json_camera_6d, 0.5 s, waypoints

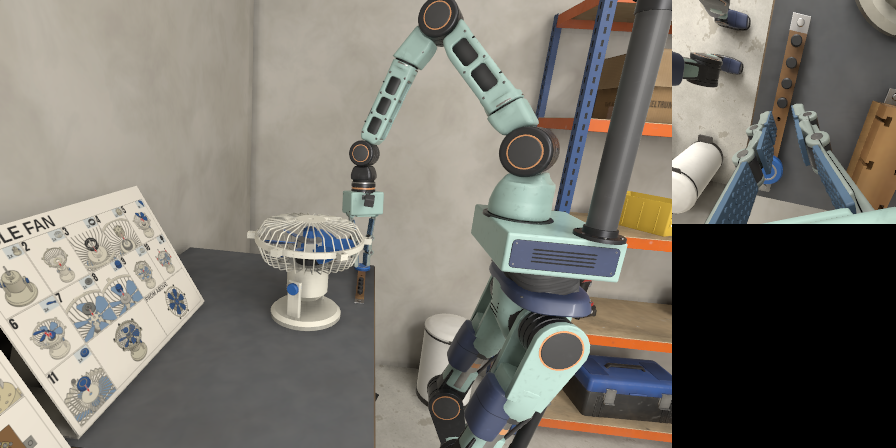R 67 93 1111, -3 99 16, -92 4 -39, 22. Base. Camera 449, 7 -96 -26
{"arm": {"position": [0.067, 0.093, 1.111], "rotation": [0.388, 0.160, -0.907, -0.921, 0.040, -0.387], "gripper": 0.022}, "base": [0.000, 0.000, 0.000]}

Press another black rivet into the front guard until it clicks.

{"arm": {"position": [0.067, 0.118, 1.115], "rotation": [0.388, 0.161, -0.907, -0.921, 0.040, -0.387], "gripper": 0.022}, "base": [0.000, 0.000, 0.000]}
